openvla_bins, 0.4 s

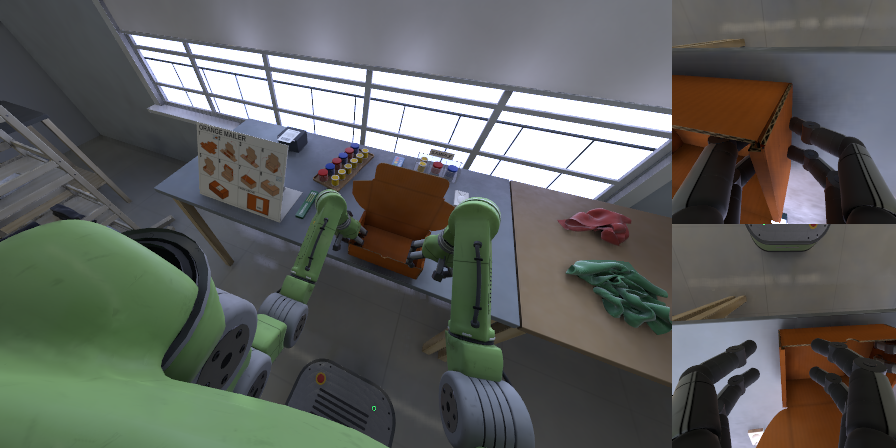R 261 116 644, -1 49 87, -91 -36 20, 60, tips 18 -38 146, 18 38 146, -18 38 146, -18 -38 147. L 70 56 830, 34 42 84, -87 -20 45, 5, tips 18 11 142, 18 -9 142, -18 -10 142, -18 10 142. Base. Camera 1491, 0 -62 -78

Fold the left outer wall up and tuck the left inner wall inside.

128 128 128 128 128 128 122 128 128 128 128 128 128 128 128 128 128 128 128 128 126 126 128 128 128 14 128 138 132 128 116 134 128 112 135 128 147 138 128 128 128
